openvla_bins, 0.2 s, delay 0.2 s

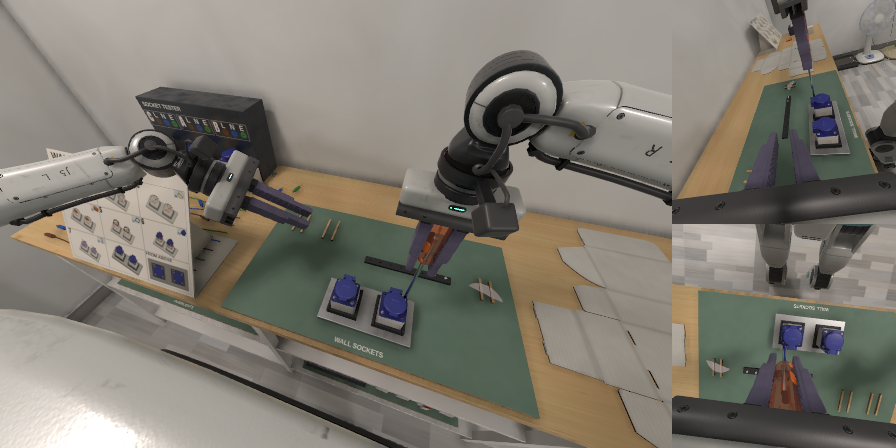R 147 69 382, 0 68 73, -94 -25 23, 25. L -67 -14 461, 83 37 41, -12 84 -52, 20. Base. Camera 545, 0 -68 -74

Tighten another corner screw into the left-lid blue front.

127 129 129 128 83 80 0 128 128 128 128 128 128 40 128 128 128
